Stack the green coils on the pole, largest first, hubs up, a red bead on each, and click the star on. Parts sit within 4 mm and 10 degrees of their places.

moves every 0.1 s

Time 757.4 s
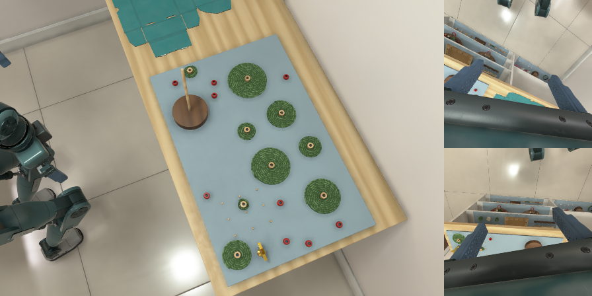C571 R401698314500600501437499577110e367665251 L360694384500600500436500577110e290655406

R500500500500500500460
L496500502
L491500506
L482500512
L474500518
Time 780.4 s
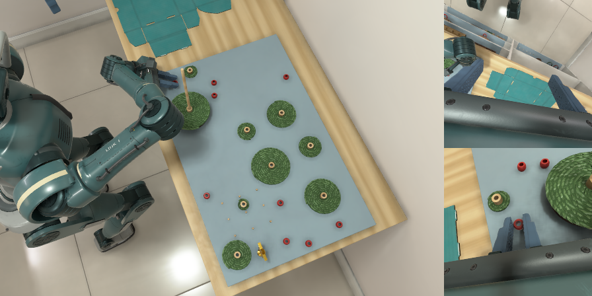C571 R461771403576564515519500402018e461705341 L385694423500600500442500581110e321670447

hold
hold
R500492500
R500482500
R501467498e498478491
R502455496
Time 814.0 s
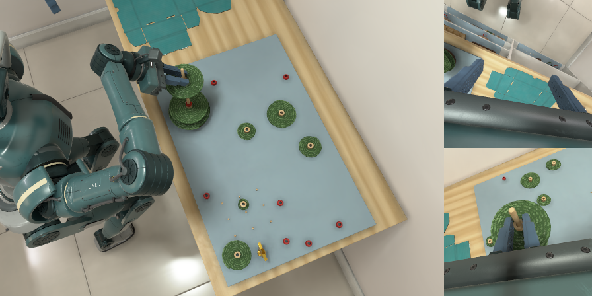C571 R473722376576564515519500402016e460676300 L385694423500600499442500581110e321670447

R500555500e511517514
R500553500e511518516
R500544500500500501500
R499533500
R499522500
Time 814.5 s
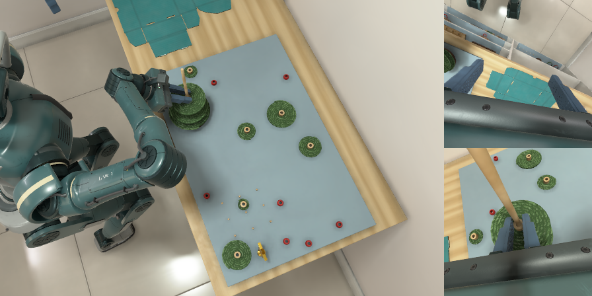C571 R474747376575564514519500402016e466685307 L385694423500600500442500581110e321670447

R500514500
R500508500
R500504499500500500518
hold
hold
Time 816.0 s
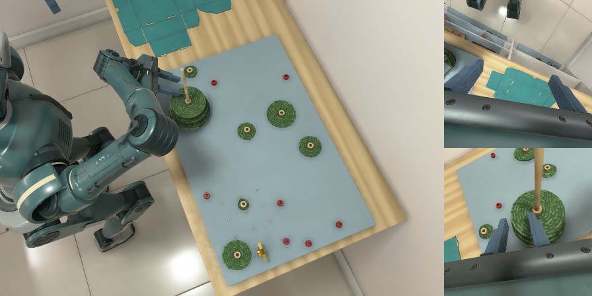C571 R466746387577564501502500400034e460684324 L385694423500600500442500581110e321670447

R512503538500516500500
R523511531500516500500
R530516524500517500500
R532519516500518499500
R529519510501518499500
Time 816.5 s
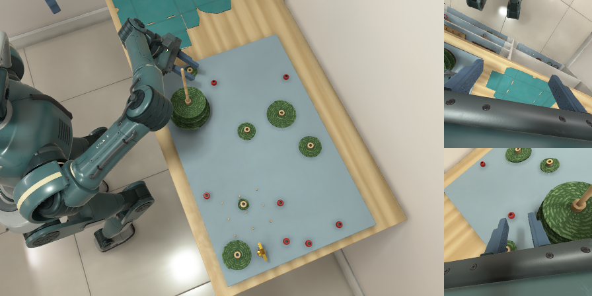C571 R478753400573564477470500404034e455694342 L385694423500600500442500581110e321670447

R527519505501518499500
R525518503500519500500
R523517503500519500500
R521515502500517500500
R516512501500513499500
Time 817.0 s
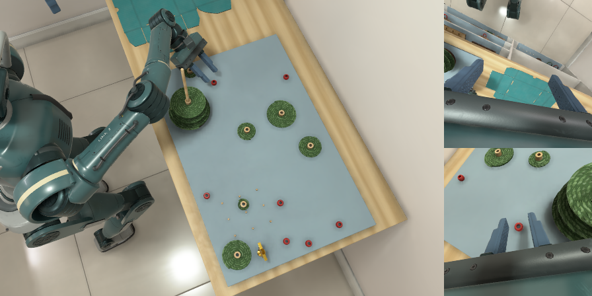C571 R490761402562564455441500419034e451708353 L385694423500600500442500581110e321670447

R510508500500508499500
R505503500501504500500
R502500500501501500500
hold
hold
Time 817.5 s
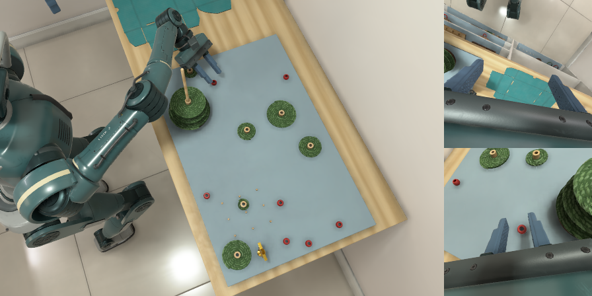C571 R492763402560564452437501422034e450711356 L385694423500600500442500581110e321670447

R500505500500500500494
R500511500
R500516500
R500516500
R500513500
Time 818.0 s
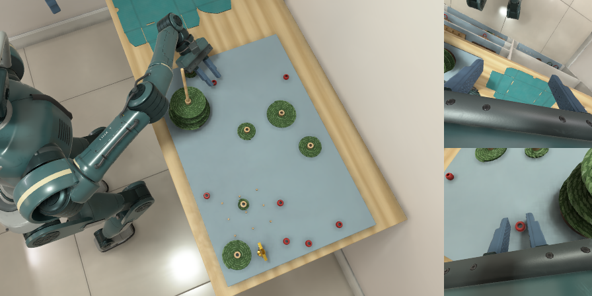C571 R492769402560564452437501422028e450715356 L385694423500600500442500581110e321670447

R500509500
R500505501
R500503501
hold
hold
R500500499500500500472
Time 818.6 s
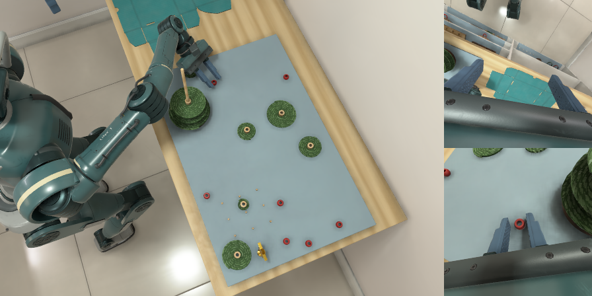C571 R492771402560564452437501422028e449716357 L385694423500600500442500581110e321670447

hold
R500500500
hold
hold
hold
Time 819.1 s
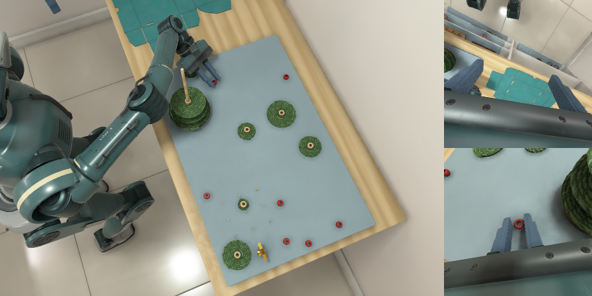C571 R492771402560564452437501422018e449716357 L385694423500600500442500581110e321670447

hold
hold
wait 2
R499494501
R497485502500499500500
R492472505500495500500
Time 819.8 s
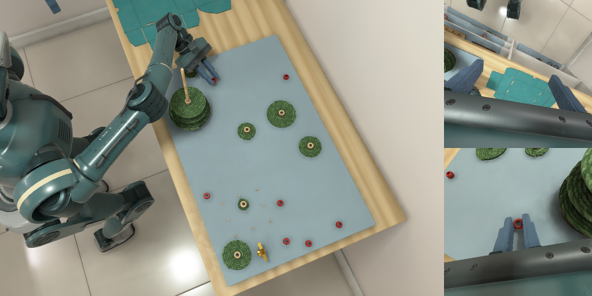C571 R491767403560564453438501421017e449715357 L385694423500600499442500581110e321670447

R487462506500491500500
R484454504500487500500
R484451500500485500500
R486449495500484500500
R487450490499483500500e501453470
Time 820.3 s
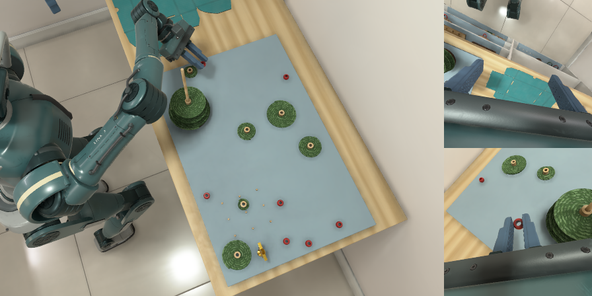C571 R483743403571564470460501408017e452696348 L385694423500600499442500581110e321670447

R489451485499483500500e498450464
R490451482500483500500e500456460
R492452480500483501500e503465455
R493454478500483501500
R492455475500483500500
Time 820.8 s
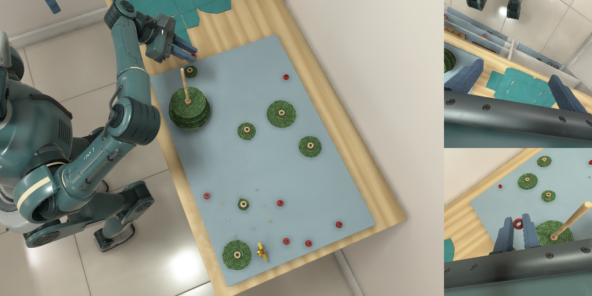C571 R479720394576564491488501401017e452675326 L385694423500600499442500581110e321670447

R491456473500483500500
R491460471499483500500
R491466470499485500500
R492478473500489500500
R494491479500493500500
